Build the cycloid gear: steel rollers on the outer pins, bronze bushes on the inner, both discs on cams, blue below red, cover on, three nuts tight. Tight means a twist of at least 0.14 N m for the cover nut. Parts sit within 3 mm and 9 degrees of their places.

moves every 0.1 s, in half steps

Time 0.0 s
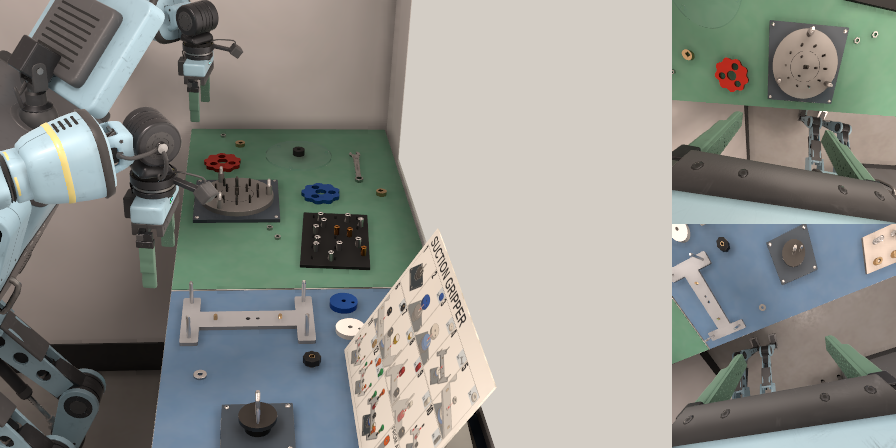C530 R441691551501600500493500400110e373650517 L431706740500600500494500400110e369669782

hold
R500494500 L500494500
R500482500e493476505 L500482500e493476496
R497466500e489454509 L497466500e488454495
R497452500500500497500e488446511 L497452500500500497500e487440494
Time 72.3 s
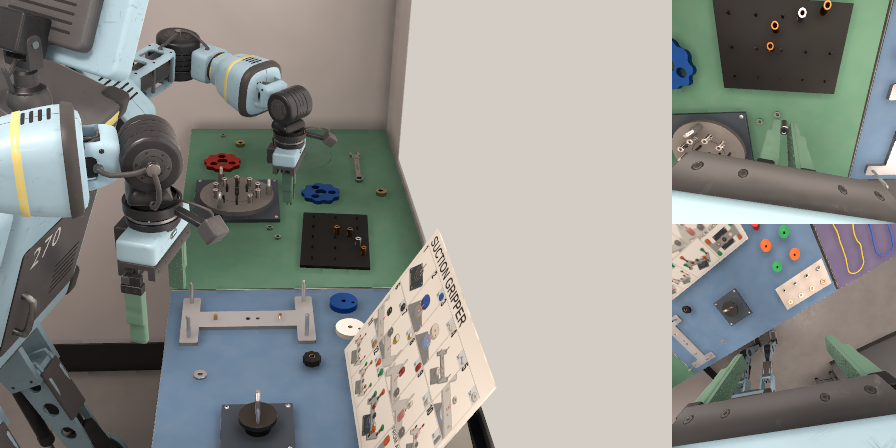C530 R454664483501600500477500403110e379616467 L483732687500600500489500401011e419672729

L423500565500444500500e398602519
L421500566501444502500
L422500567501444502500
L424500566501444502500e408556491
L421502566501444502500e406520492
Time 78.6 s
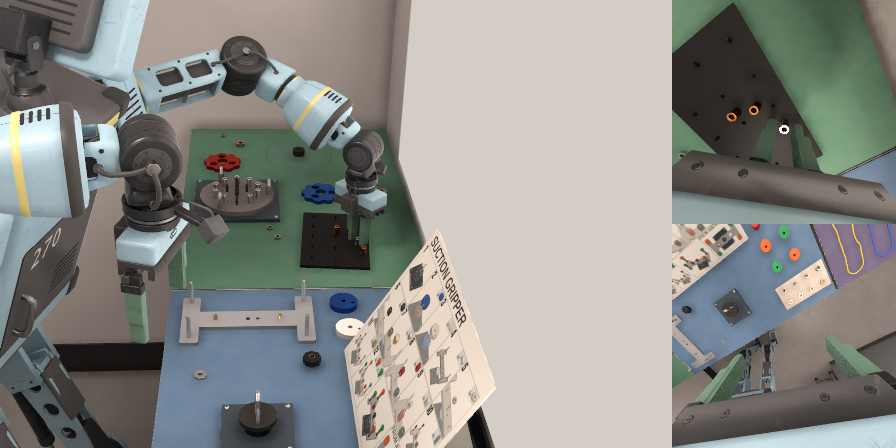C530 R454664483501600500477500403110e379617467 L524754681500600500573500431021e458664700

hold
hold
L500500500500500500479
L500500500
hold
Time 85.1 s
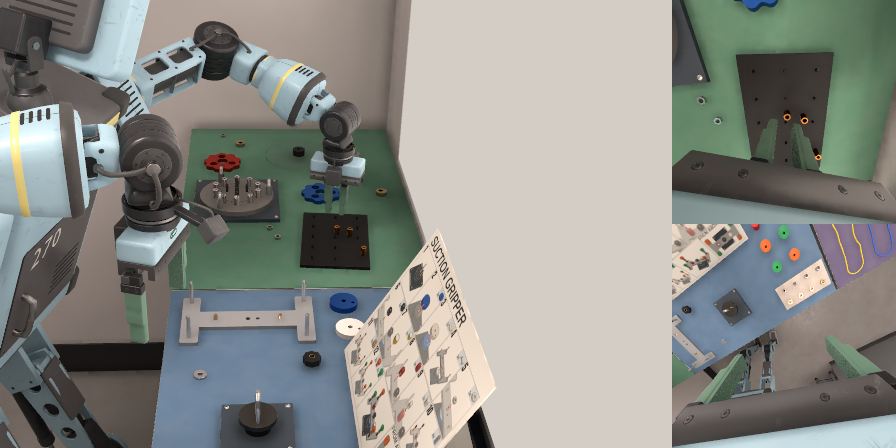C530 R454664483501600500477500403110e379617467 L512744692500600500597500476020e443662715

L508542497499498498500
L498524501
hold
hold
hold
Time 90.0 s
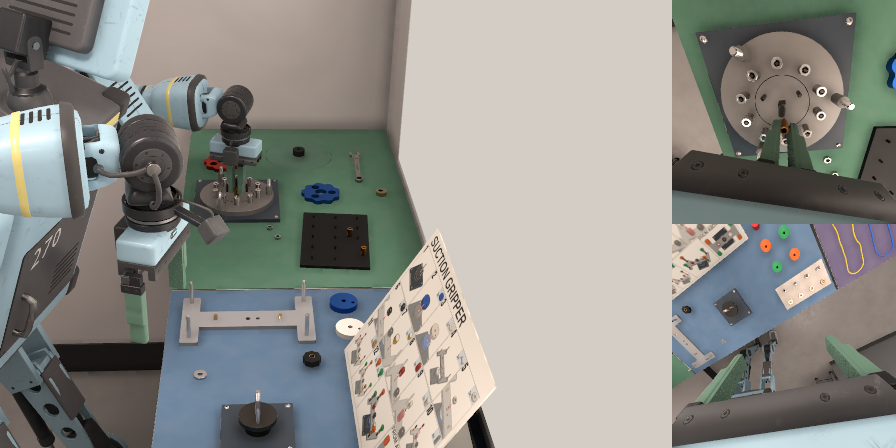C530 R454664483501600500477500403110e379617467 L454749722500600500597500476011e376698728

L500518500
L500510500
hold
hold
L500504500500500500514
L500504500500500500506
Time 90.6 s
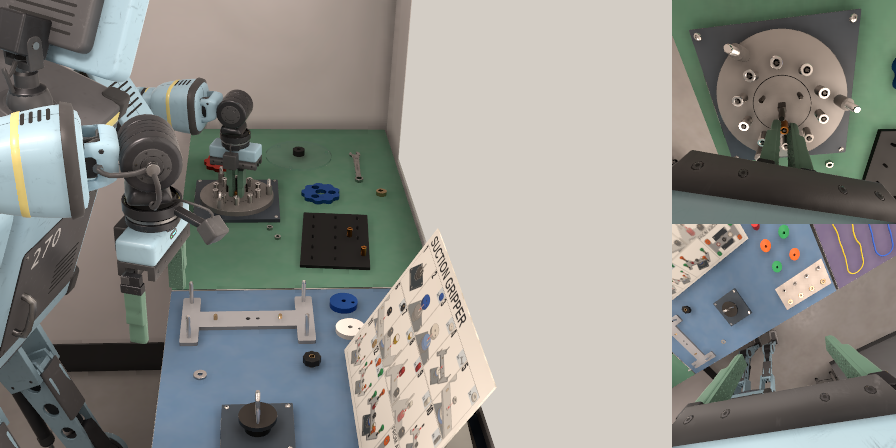C530 R454664483501600500477500403110e379617467 L454752722500600500597500476011e376698728

hold
hold
hold
hold
L500476500
L500452500500500500503e505488504
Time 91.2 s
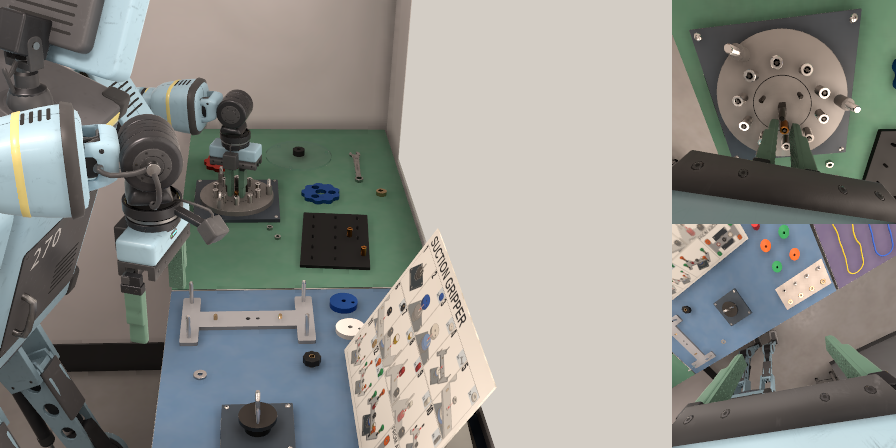C530 R454664483501600500477500403110e379617467 L454750722500600500597500476017e376698728

L505432497e514482507
L516426492
L543444479498504501500
L569470467498506501500
L586490460501506502500
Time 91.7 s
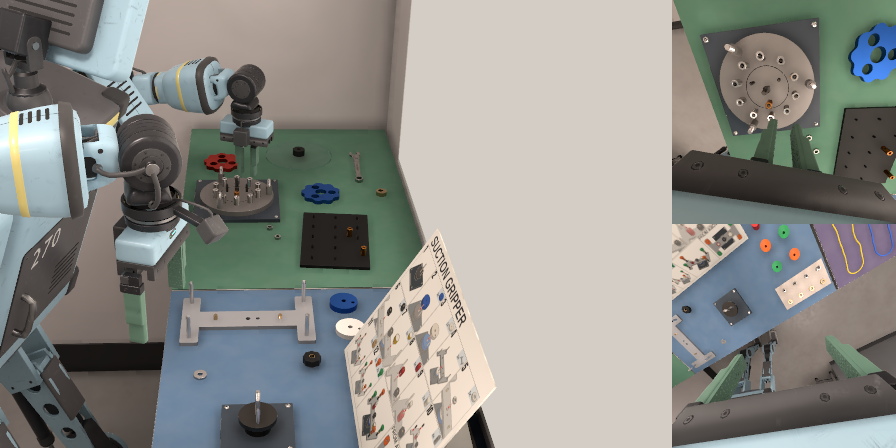C530 R454664483501600500477500403110e379617467 L462735718500600500597500474020e387692731

L591498457500506500500
L593500456499508498500
L593500456499508498500
L595502455500506500500
L594502453500506500500
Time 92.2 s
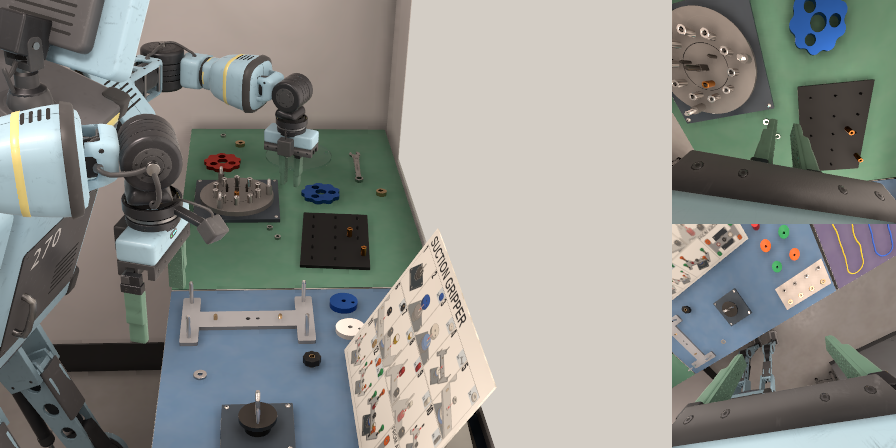C530 R454664483501600500477500403110e379617467 L488734706499600500595501468020e415675730

L594502453499508498500
Re500500500 L593502456499508498500e595450452
L591510457499508498500e596470442
L587522458499508498500
L569544467
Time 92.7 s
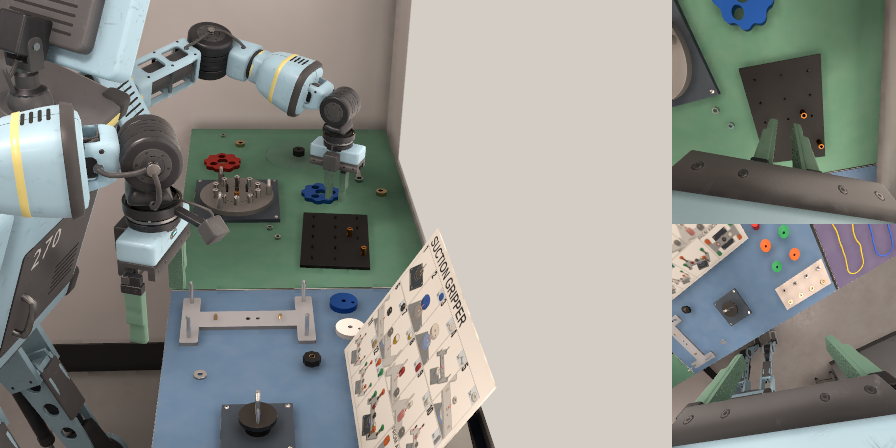C530 R454665483501600500477500403110e379617467 L513736694500600500592500461020e442662716

L548564478500504500500
L522560490
L508542497e518506484
L501522502e505494492
Le499496498
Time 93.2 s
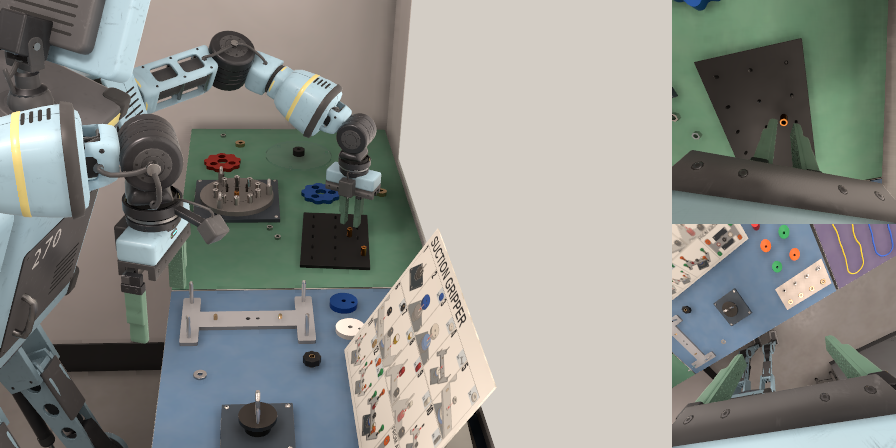C530 R454664483501600500477500403110e379617467 L520749691499600500592501460020e452664708

hold
hold
hold
hold
L500510500
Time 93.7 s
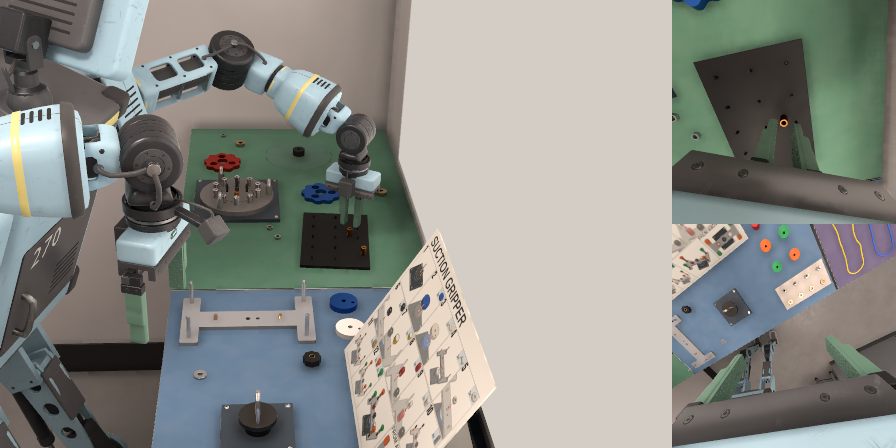C530 R454664483501600500477500403110e379616467 L520749691500600500592500460020e452664708

L500522500
L497526499
L500522500
L500512500
L500504500
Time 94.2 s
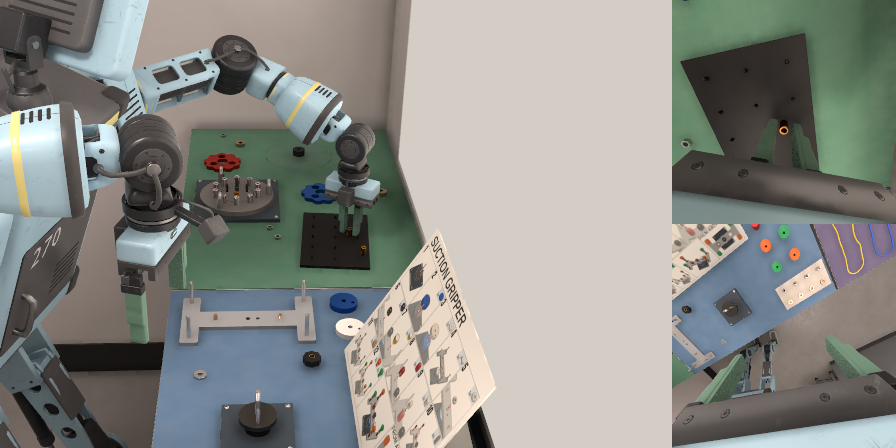C530 R454664483501600500477500403110e379616467 L520754691499600500592500460020e453666707

hold
L500500500499500498480
hold
hold
hold
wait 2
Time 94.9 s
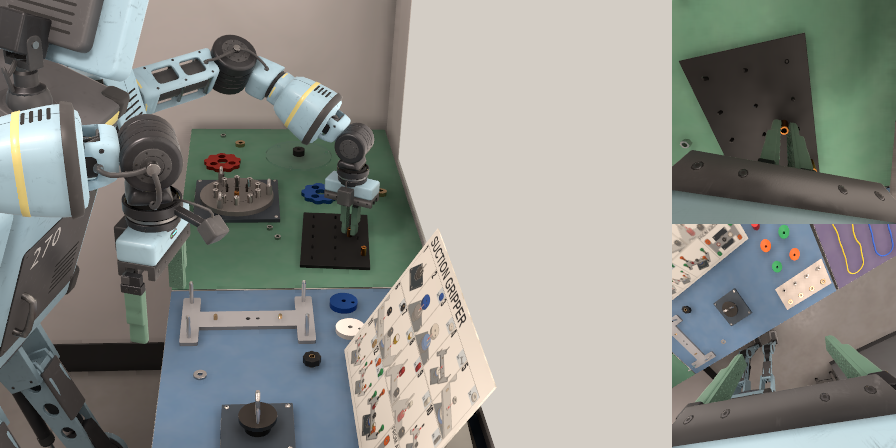C530 R454664483501600500477500403110e379616467 L520754691500600500592500460010e452666707

L498476501
L495448503
L483426511501502502500
L469416522501506502500
L449426536500508500500
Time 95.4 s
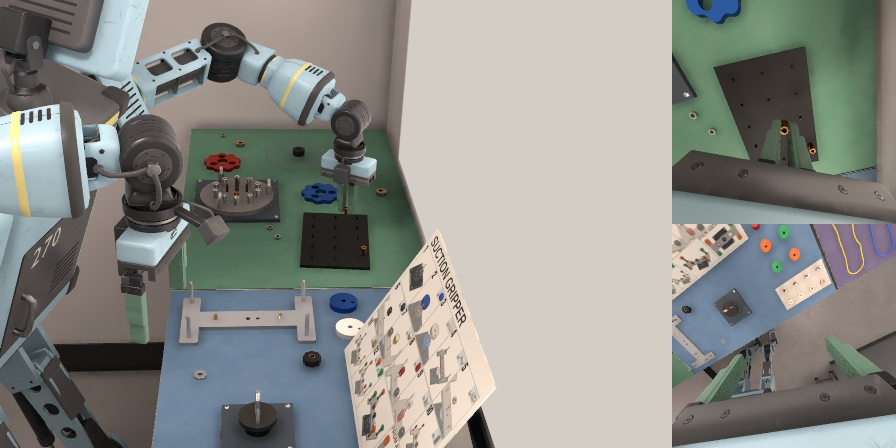C530 R454664483501600500477500403110e379616467 L516739693501600500591500458010e446660713

L429448549500510500500
L418472558501512502500
L415490560501514502500
L414498558499514503500
L411500561499514503500
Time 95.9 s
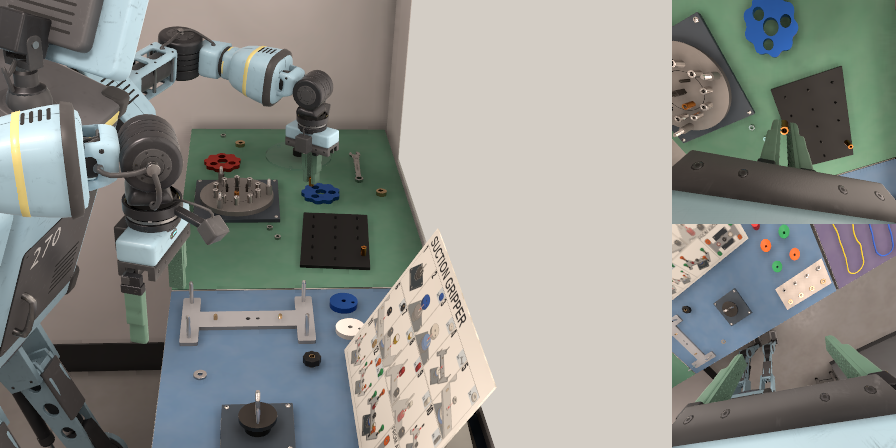C530 R454664483501600500477500403110e379616467 L497732707501600500586499449010e420670729

L411500561501514502500
L411502561501514502500
L412502562501514502500
L413502561501514502500e416558495
L414506558501514502500e418528496
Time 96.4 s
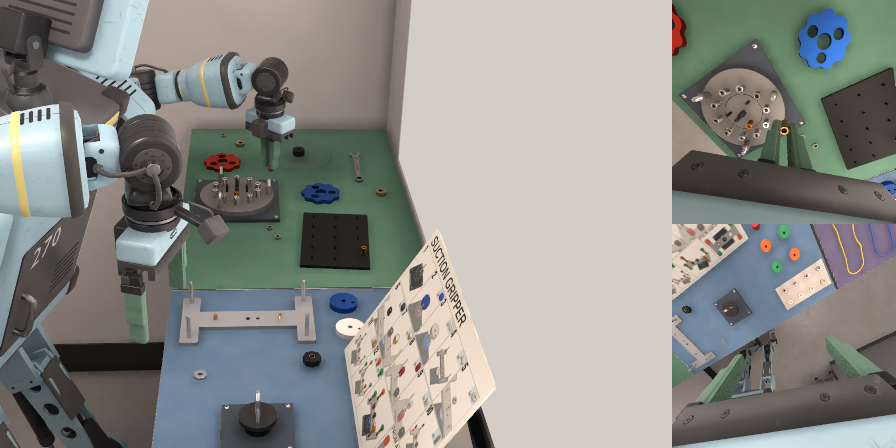C530 R454664483501600500477500403110e379617467 L471732724501600499577499436010e395694731

L421514554501514502500e421508496
L447536539e441494498
L473554520501504502500
L491552508
L497542502
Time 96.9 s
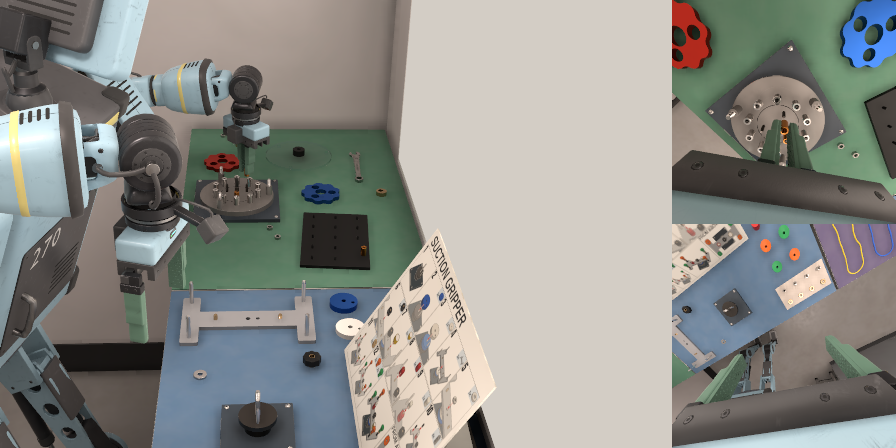C530 R454664483501600500477500403110e379617467 L458742733500600500572500431010e382695730

L500522500
L500506500
hold
hold
L500510500
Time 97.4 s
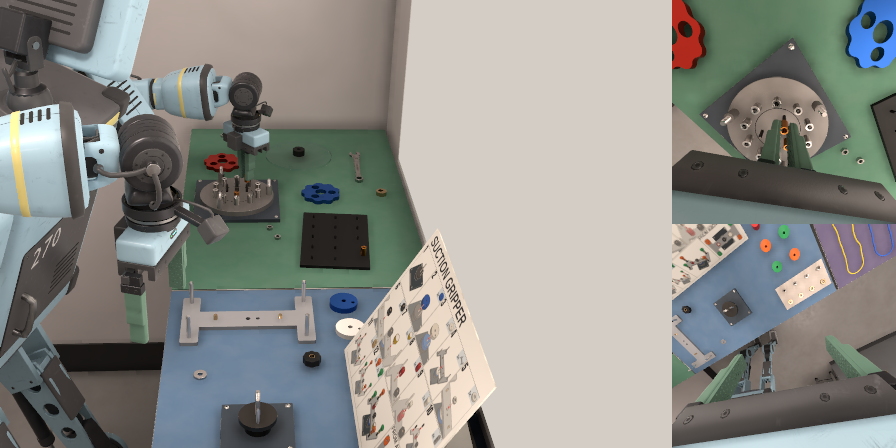C530 R454664483501600500477500403110e379617467 L458745733500600500573500431010e381696730

L500518500
L500522500
L500522500
L500520500
L498518501
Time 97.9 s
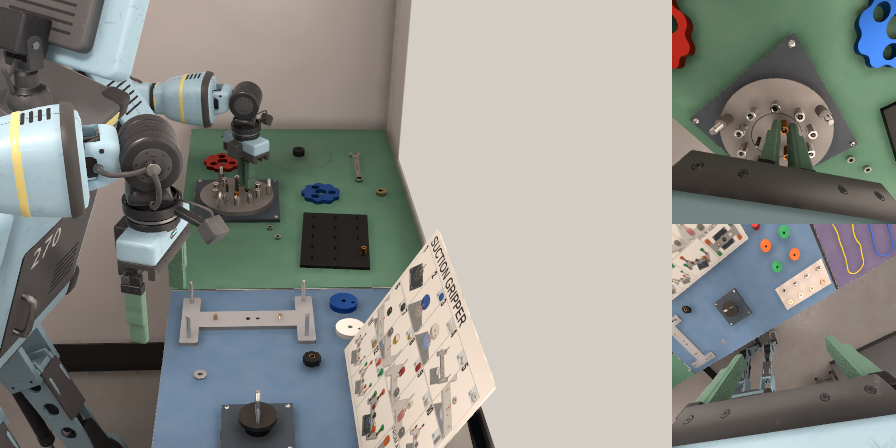C530 R454664483501600500477500403110e379617467 L458751733500600500573500431010e381697730

hold
L500504500
hold
hold
L500504500500500500515
L500504500500500500507
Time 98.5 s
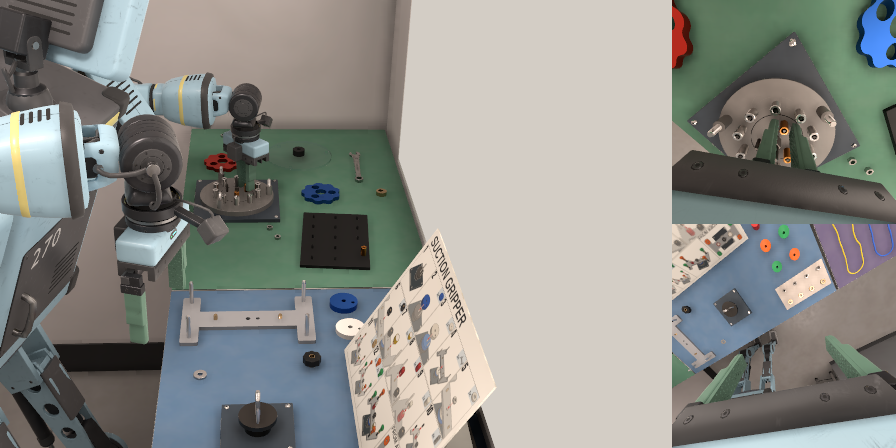C530 R454665483501600500477500403110e379617467 L458752733500600500573500431023e381697729

hold
hold
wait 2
L500478500
L502452499
L505432497
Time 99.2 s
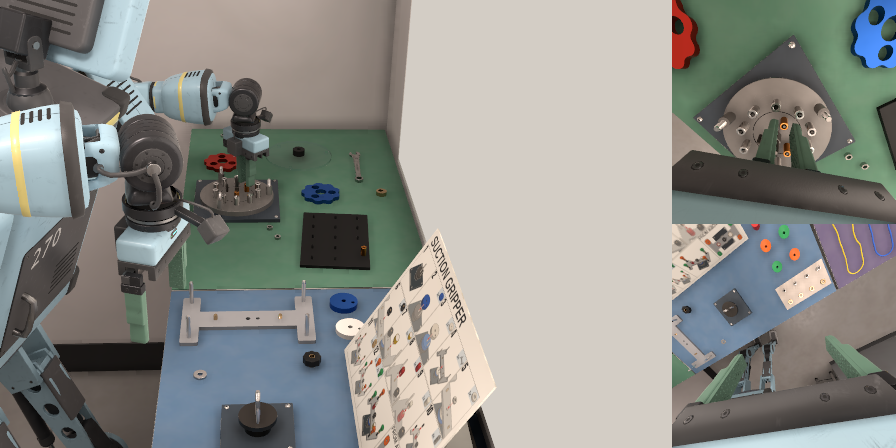C530 R454664483501600500477500403110e379617467 L458747733500600500573500431017e381697730

L511426491500500500506
L532444472500502500500e535476510
L553468453501504502500e556464513
L566488440501506502497
L573496433500506500500
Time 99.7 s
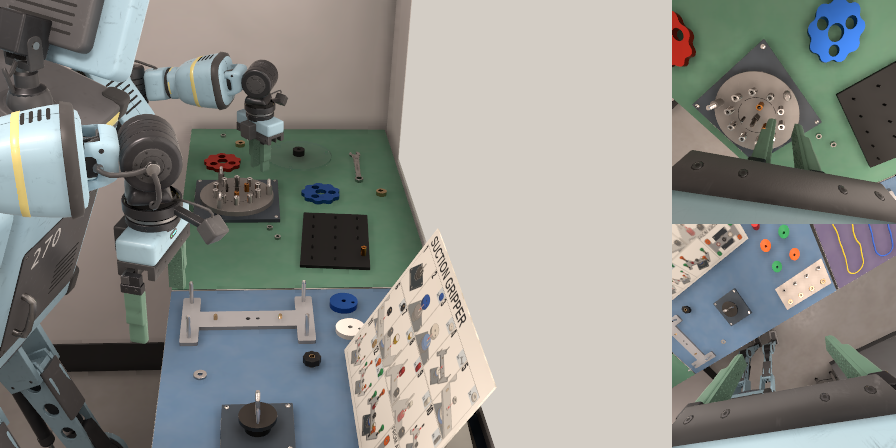C530 R454664483501600500477500403110e379617467 L469734724500600501571501429023e393690732

L575500432497506499500
L576500434497506499507
L574500435499506498500
L573500433
L573502433500504500500
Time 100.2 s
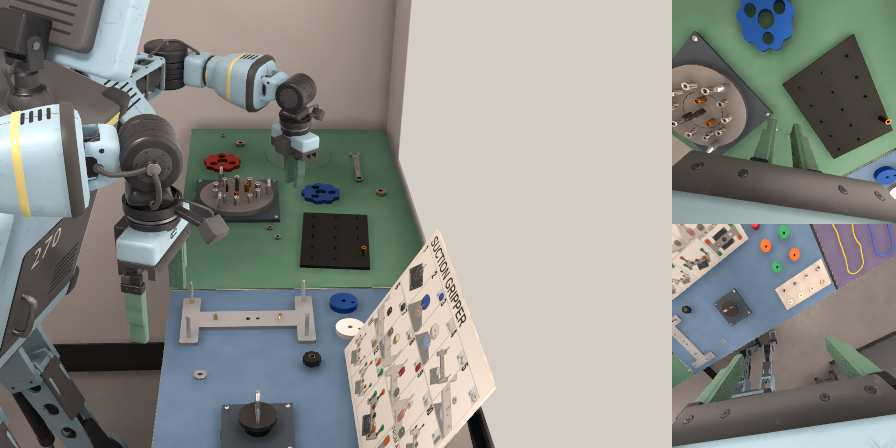C530 R454664483501600500477500403110e379617467 L489734705500600500567500426020e417674730

L576502434500506500500
L576502434499506498500e588450452
Re500504500 L575502432499506498500e585466447
L573500433499506498500e580474440
L575500432499506498500e577476435
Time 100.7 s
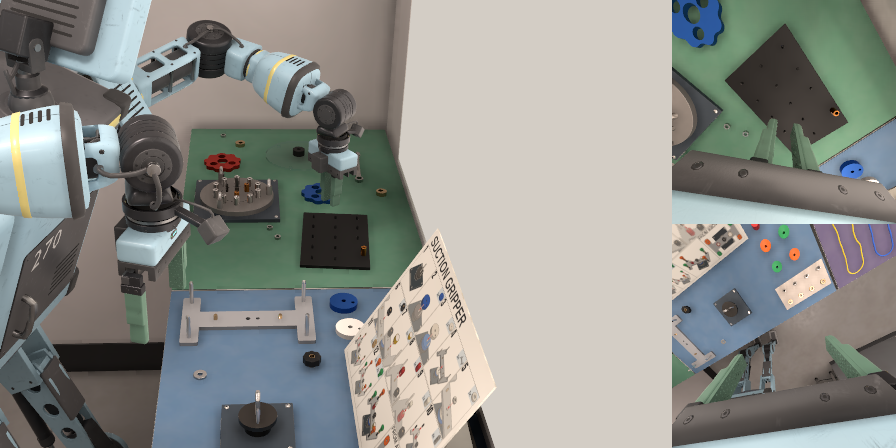C530 R454664483501600500477500403110e379617467 L510734687500600500563500422020e442661716

L573512433500506500500e576488429
L568524439500506500500
L555542452499504498500
L535562470499502498500
L517558486e527518468
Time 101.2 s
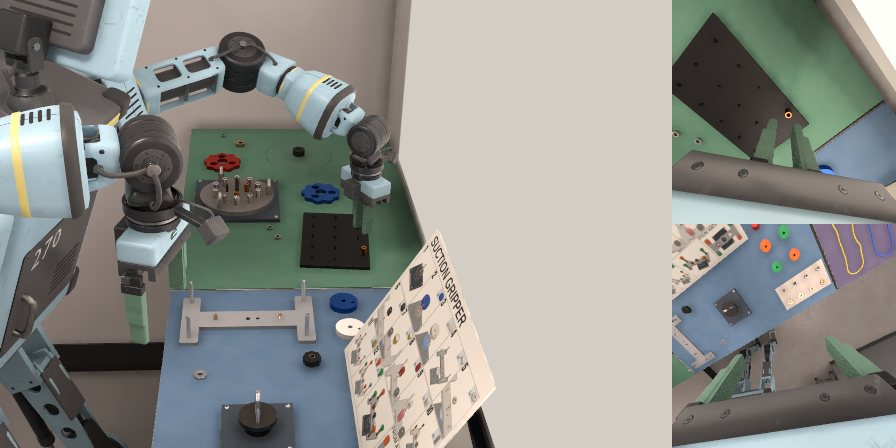C530 R454665483501600500477500403110e379617467 L526743672500600500560500420020e459663699

L507538496e512506482
L500518500
hold
hold
hold
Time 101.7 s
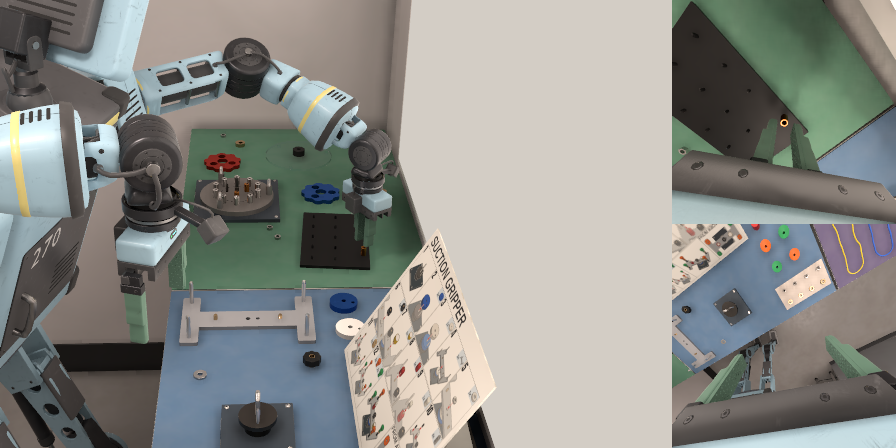C530 R454664483501600500477500403110e379616467 L527749671500600500560500420020e461664696

L500512500
L500524500
L500526500
L500520500
L500512500
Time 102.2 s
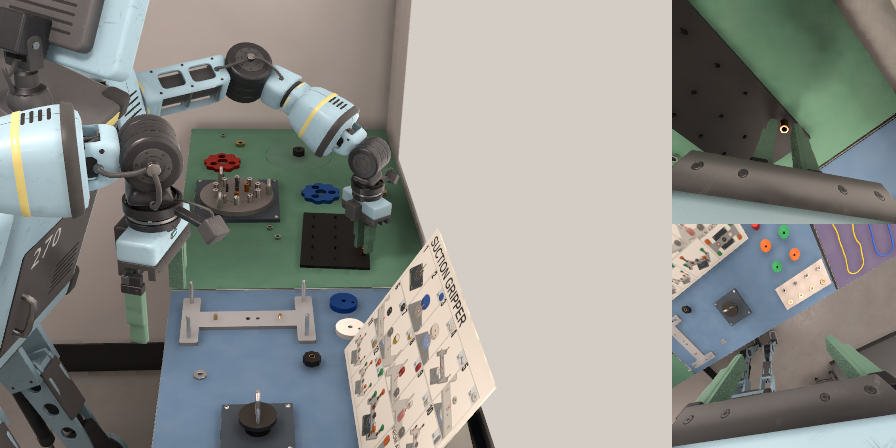C530 R454664483501600500477500403110e379616467 L527753672500600500560500420020e462666695

hold
hold
L500500500500502500480
hold
L500500500500500500500
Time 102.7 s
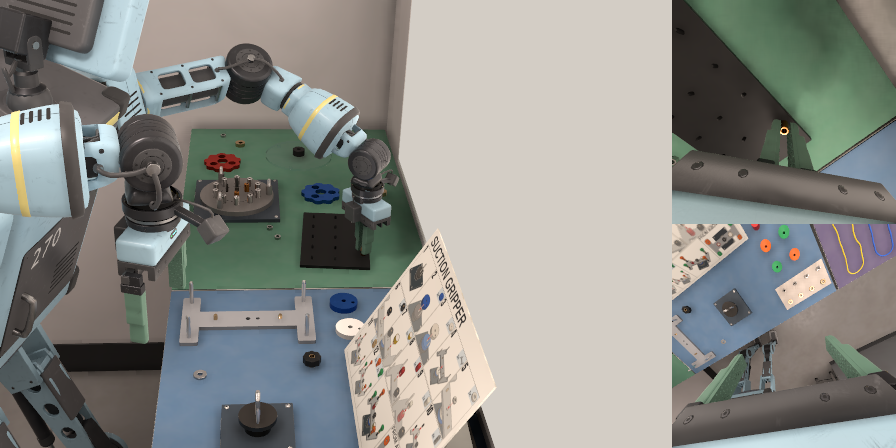C530 R454664483501600500477500403110e379616467 L527754672500600500559500419010e462666695

hold
hold
hold
L500474500
L497446502500502500500
L484424513500506500500
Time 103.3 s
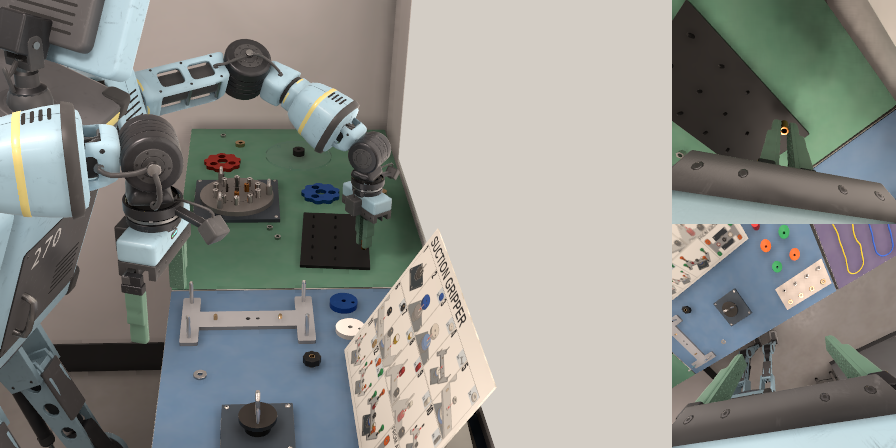C530 R454664483501600500477500403110e379616467 L527748672501600500559500419010e461663697

L467416526500512500500
L447426539500520500500
L430448553501526502500
L419472562499528503500
L416490565499530503500
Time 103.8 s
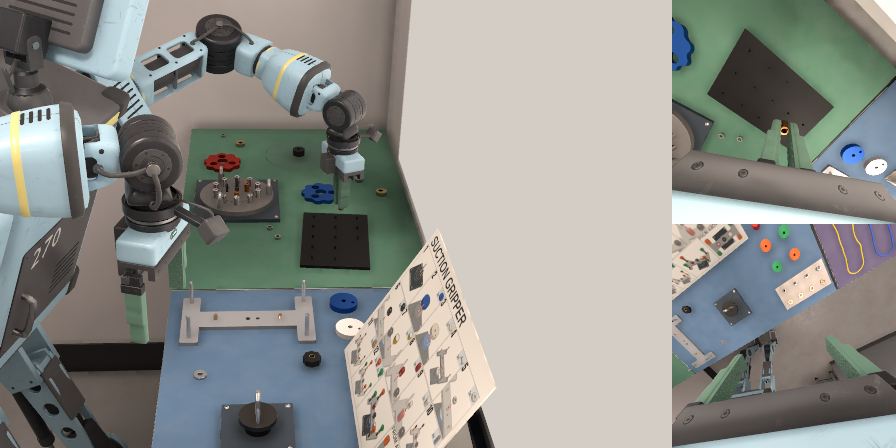C530 R454664483501600500477500403110e379616467 L514732682501600500544500410010e443657714

L414498566501532502500
L414500566501534502500
L413500564501534502500
L412502567501532502500
L412502567501532502500e399596528
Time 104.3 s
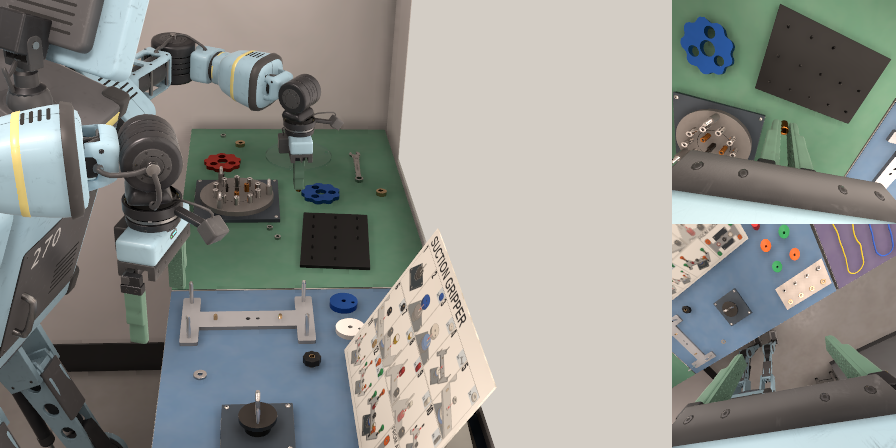C530 R454664483501600500477500403110e379616467 L488731701501600500512500401010e416675730

L412502567501532502500e399592513
L413500568501532502500e404578503
L414498566501532502500
L411502568502532503500e411544491
L412502567501532502500e407510494
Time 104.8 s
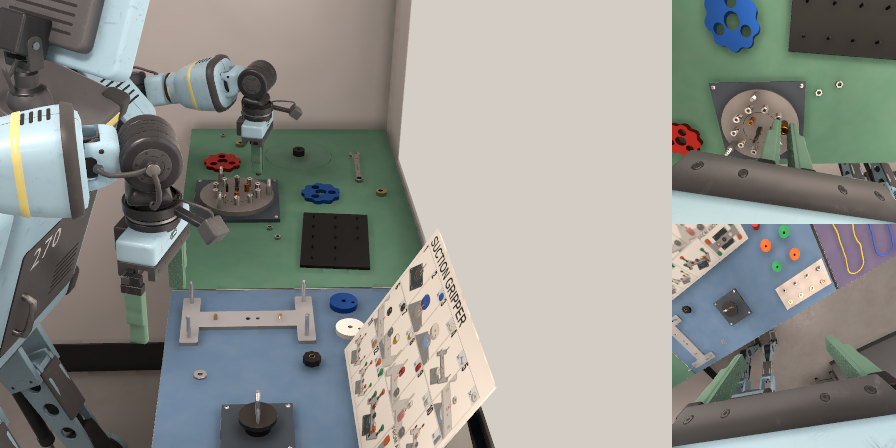C530 R454664483501600500477500403110e379616467 L464732719501600499481499402010e389695731

L414504566501532502500e409494492
L422512560501528502500e422504486
L446534542503520501500
L472556523503510501500
L489554509501504502500
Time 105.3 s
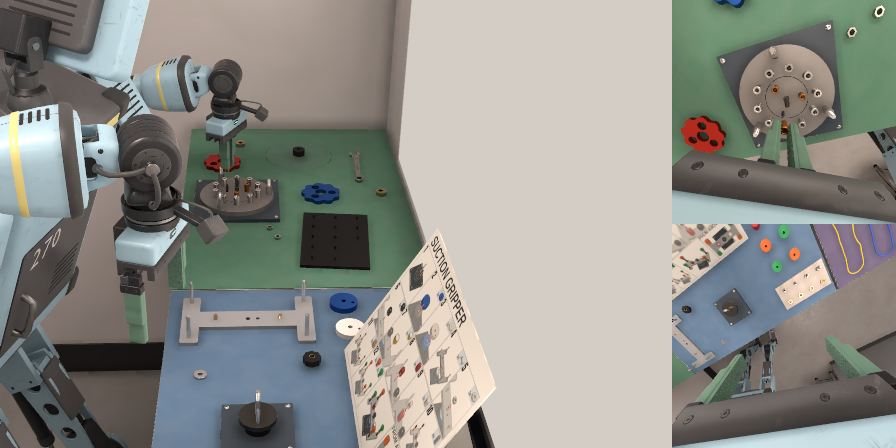C530 R454664483501600500477500403110e379617467 L447737731501600500461500408010e371697727

L497542502
L500522500
L500506500
hold
hold
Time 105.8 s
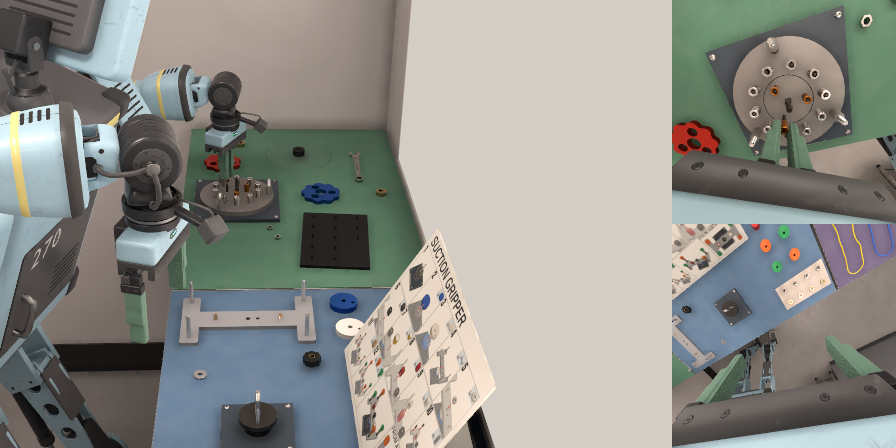C530 R454664483501600500477500403110e379617467 L447745732500600500460500408010e370698727

L500510500
L500518500
L500522500
L500522500
L500522500
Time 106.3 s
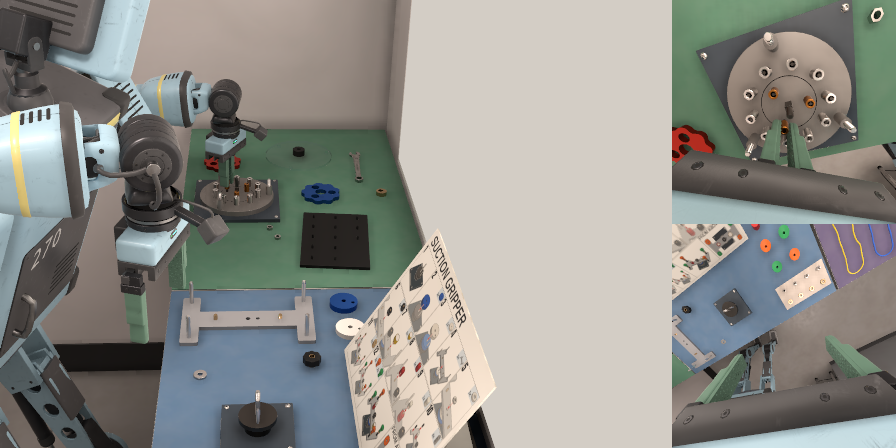C530 R454664483501600500477500403110e379617467 L447750732500600500460500408010e370699727

L500518500
L500510500
hold
hold
L500504500500500500514
L500504500500500500507
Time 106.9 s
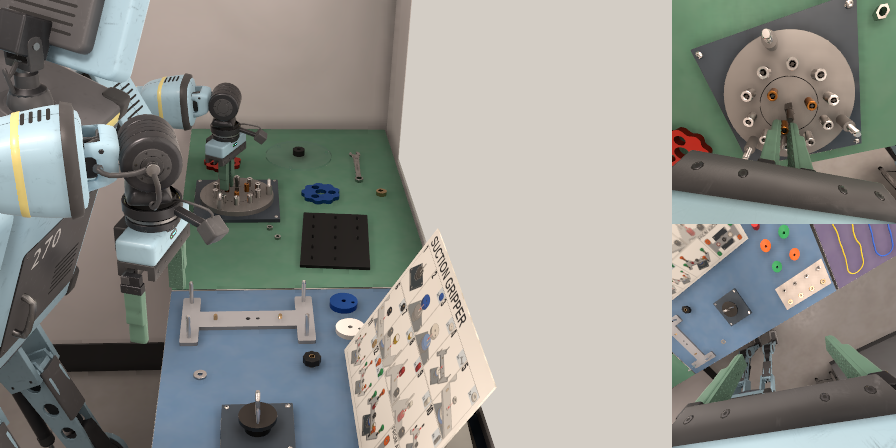C530 R454664483501600500477500403110e379617467 L447752732500600500460500408014e370699726

hold
hold
hold
hold
L502474499
L502448499
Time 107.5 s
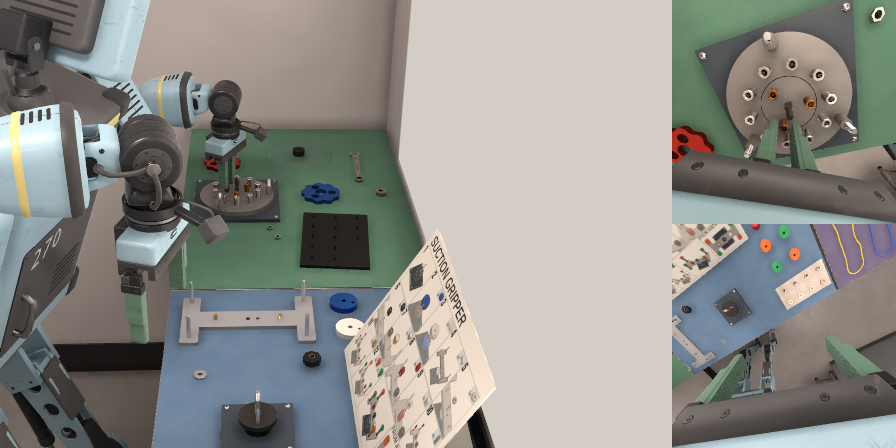C530 R454664483501600500477500403110e379617467 L447750732500600500460500408017e370699727

L504428499500502500500
L513422501501508502540
L543440508503528508500
L575464513506548513500
L596486516512560514500e607436526
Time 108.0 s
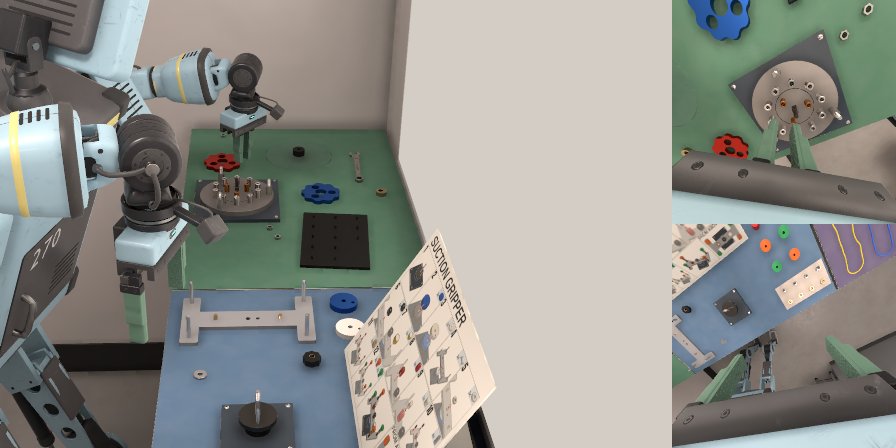C530 R454664483501600500477500403110e379617467 L456733733496600503442500418017e382692731

L604496516514566515500
L605500515516568513500
L606502517518570510500
L606502519519570507500
L605502518519568504500
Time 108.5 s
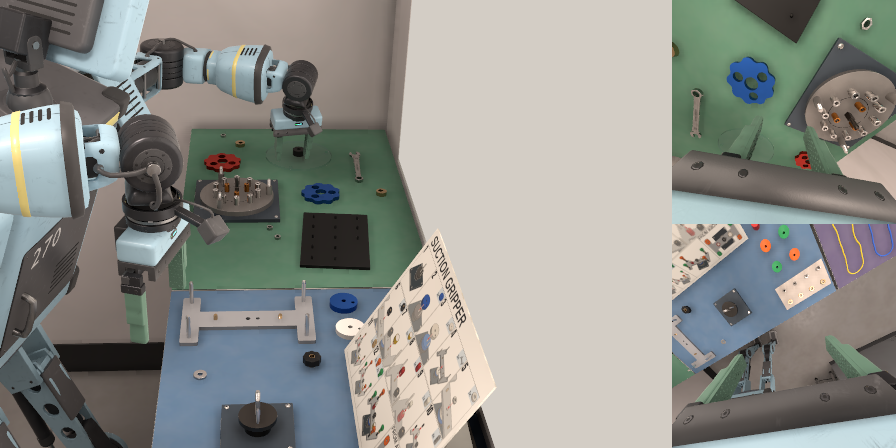C530 R454664483501600500477500403110e379616467 L488733739493597525403500476057e412676731

L605502518520568501500
L605502518522568500500
L605502518519570497500
L605502518520570494500
L606502519519570492500
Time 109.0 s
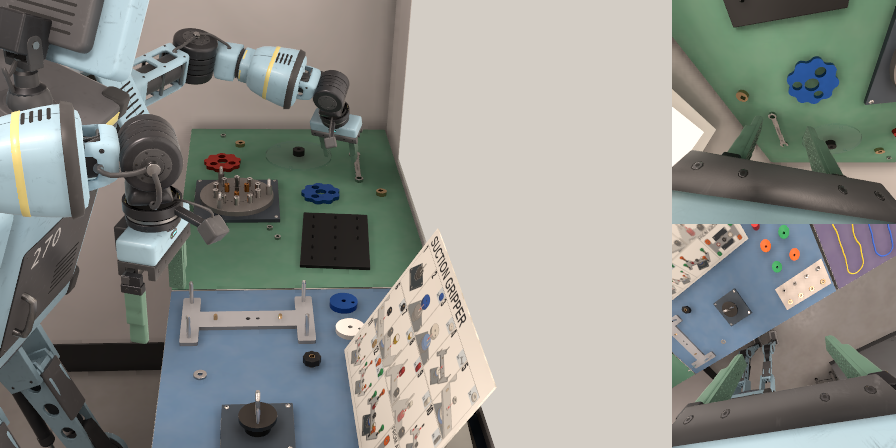C530 R454664483501600500477500403110e379616467 L517733743517590540408499540057e431668724

L603508519517568489500
L599526517516564487500
L588546514513558487500e550502467
L563568512508544490500e548508464
L538578511505528492500e545520463
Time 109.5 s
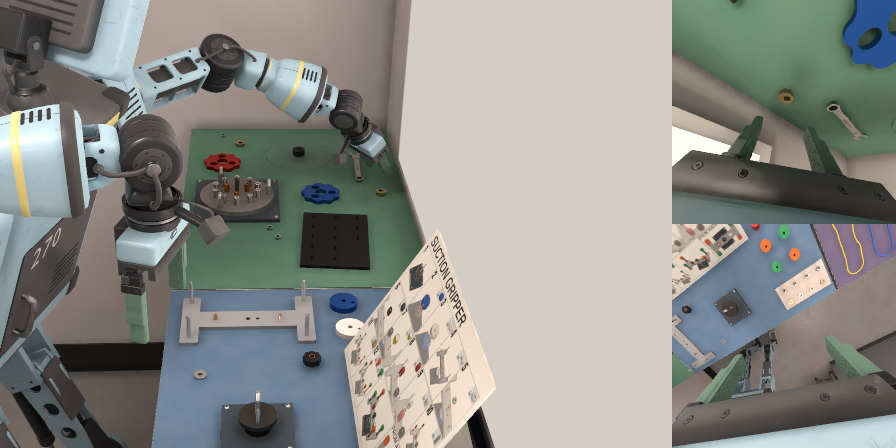C530 R454664483501600500477500403110e379616467 L539744747544583534439499579057e445668715

L517568508503514493500e535522473
L506544506e520516482
L499522503
hold
hold
hold
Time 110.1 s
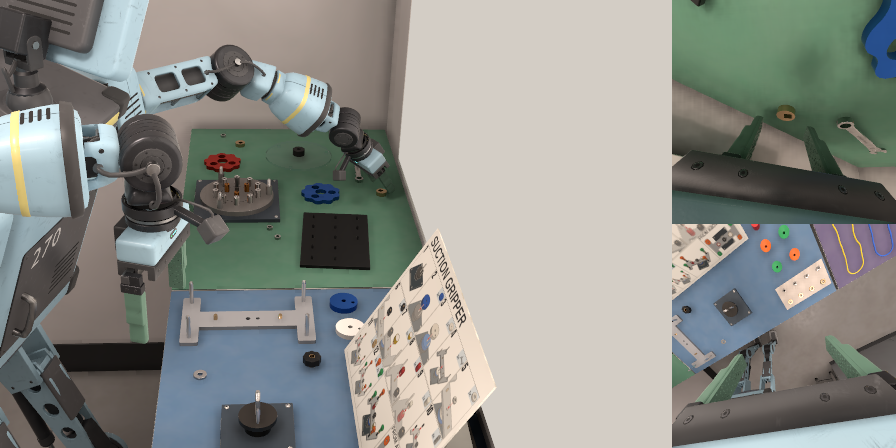C530 R454664483501600500477500403110e379616467 L541753747547582533442500582057e450672710

L500510500500500500479
L500518500
L500520500
L500516500
hold
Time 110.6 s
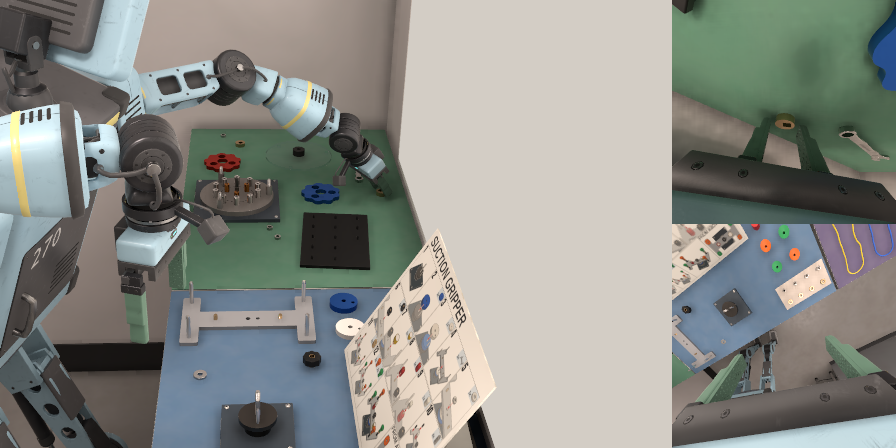C530 R454664483501600500477500403110e379616467 L541756747547582533442500582036e451674709

hold
L500500500
L500502500500500500464
hold
hold
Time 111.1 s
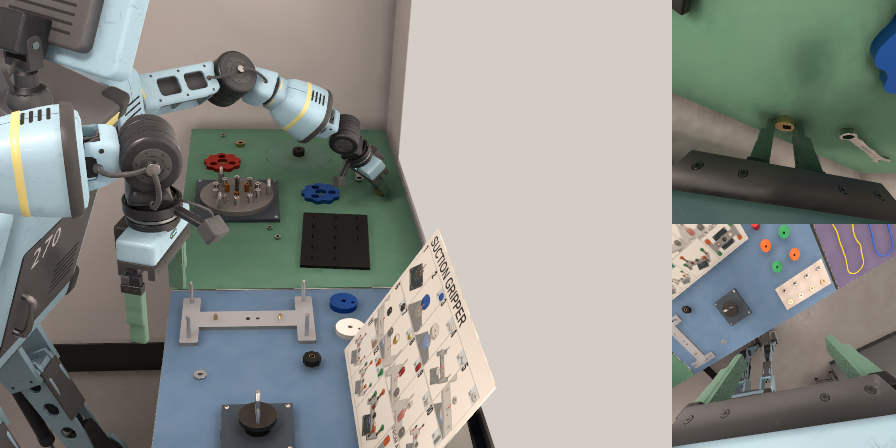C530 R454664483501600500477500403110e379616467 L541757747547582533442500582025e451675709

hold
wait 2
L497476502e494478506
L489454505
L460454512
L429468520
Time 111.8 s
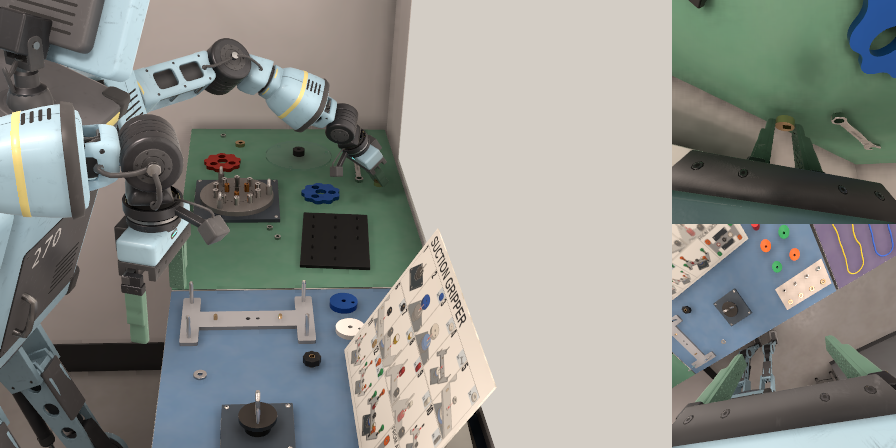C530 R454665483501600500477500403110e379616467 L537749749547582533442500582024e446668714

L414484525
L409494526
L414500522
L424502516
L429502515e389614527
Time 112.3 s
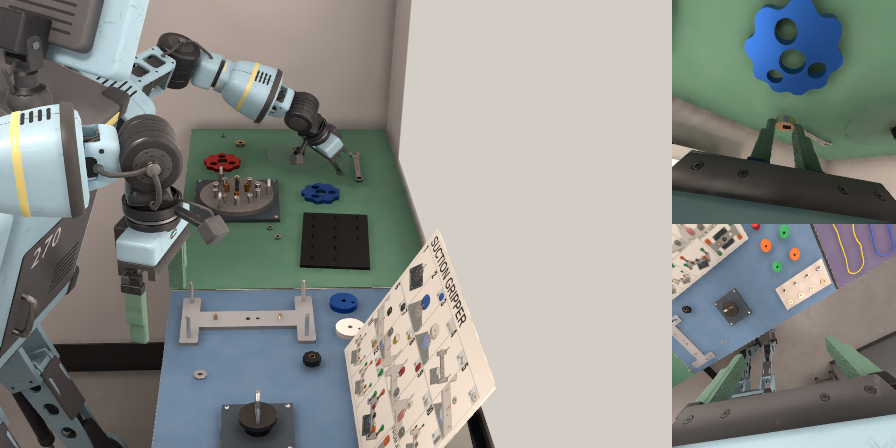C530 R454664483501600500477500403110e379616467 L514748755547582533442500582024e416677730

L419500522e390604510
L404500532e393580501
L406508532
L419518526
L449530517
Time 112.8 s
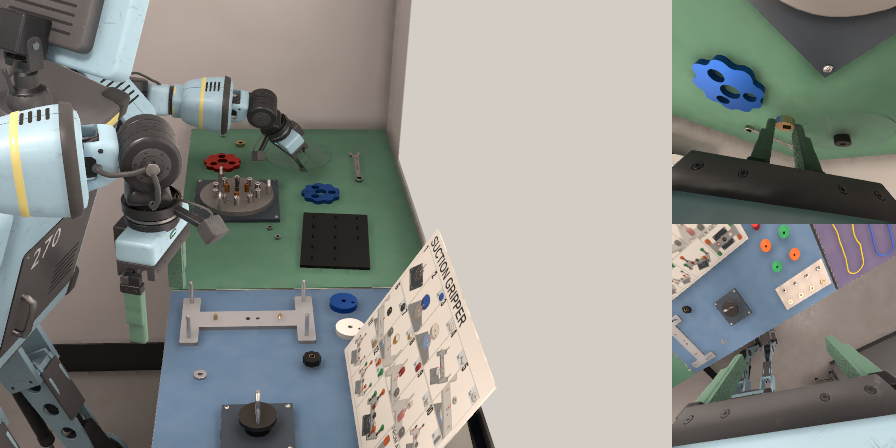C530 R454664483501600500477500403110e379617467 L491750761547582533443500582024e389697730

L478534507
L495528503
L499516503
L500510500
L499508498
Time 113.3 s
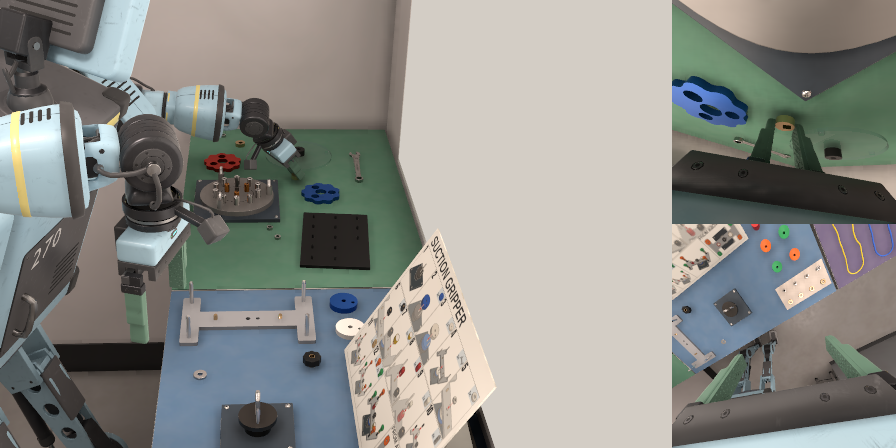C530 R454664483501600500477500403110e379617467 L488756762547582533443500582024e387699729

L500504500
hold
hold
L500500500500500500515
L500500500500500500511
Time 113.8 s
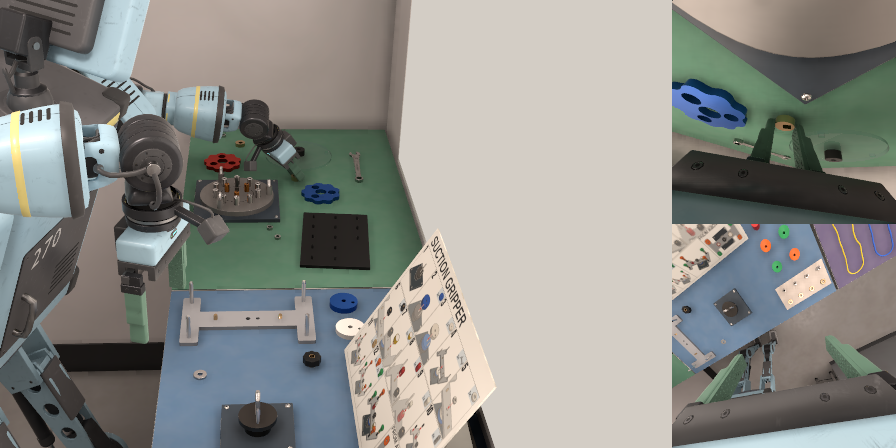C530 R454664483501600500477500403110e379617467 L488757762547582533443500582031e388699729

hold
hold
hold
hold
L500482500500498500500
L500468500499492503522
